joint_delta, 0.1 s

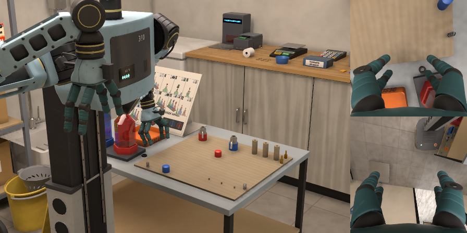R joints 107 104 -70 142 -62 115 134, 240 -340 485, 0 0 -100, 0 100 0, 112, tips 19 -66 131, 19 66 131, -19 66 131, -19 -66 131. L joints -30 -9 103 87 45 -94 -36, -113 490 74, 28 -6 -96, -32 -95 -4, 72, tips 18 44 131, 19 -45 131, -19 -44 131, -19 44 131. Torso joints 859. Base. Camera 880 -1137 839, -46 82 -33, 88 48 -1

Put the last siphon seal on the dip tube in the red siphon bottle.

Ri500500500m500500500r500500500 L502513493450493536479501t500500500i500500500m500500500r500499500 B500500500
